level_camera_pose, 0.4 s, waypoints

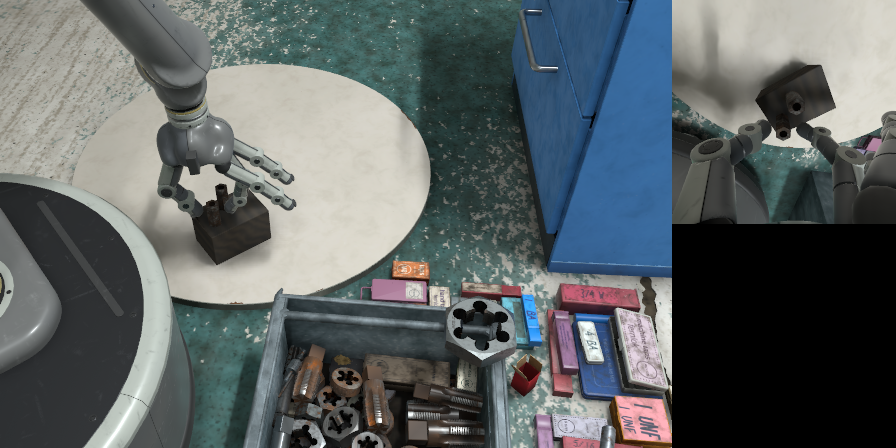R -202 799 818, 6 100 0, 99 -6 9, 33, tips 0 -29 176, 30 123 158, 0 27 178, -30 123 158. Camera 929, 0 72 69, 100 0 0
R450700455506600500599494509033t500500500i500500500m500500500r500500500

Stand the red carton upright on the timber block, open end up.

R450696455506600500599494509047t500493500i500502499m500507500r500502499
